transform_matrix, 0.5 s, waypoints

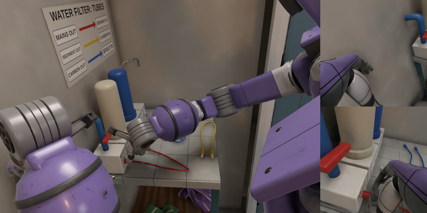R 587 -36 42, 35 24 -91, 35 -93 -11, 3, tips 18 33 106, 19 58 109, 6 45 63, -10 43 56. L 526 248 221, 0 0 -100, -100 0 0, 96, tips 15 12 123, 21 -106 124, 4 -106 125, -13 -107 122. Base. Camera 145 363 555, 51 -71 -48, -84 -54 -10
right matrix: 0.872 0.345 0.348 0.587 0.275 -0.932 0.237 -0.036 0.406 -0.111 -0.907 0.042; gripper: 0.003; thumb: 0.018 0.033 0.106; index: 0.019 0.058 0.109; middle: 0.006 0.045 0.063; ring: -0.010 0.043 0.056
left matrix: 0.000 -1.000 0.000 0.526 -1.000 0.000 0.000 0.248 0.000 0.000 -1.000 0.221; gripper: 0.096; thumb: 0.015 0.012 0.123; index: 0.021 -0.106 0.124; middle: 0.004 -0.106 0.125; ring: -0.013 -0.107 0.122
base: 0.000 0.000 0.000

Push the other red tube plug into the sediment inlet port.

right matrix: 0.918 0.010 0.396 0.583 -0.004 -0.999 0.033 -0.119 0.396 -0.032 -0.918 0.045; gripper: 0.018; thumb: 0.017 0.024 0.106; index: 0.017 0.070 0.108; middle: 0.006 0.044 0.073; ring: -0.010 0.041 0.065
left matrix: 0.000 -1.000 -0.001 0.526 -1.000 0.000 0.000 0.248 0.000 0.001 -1.000 0.221
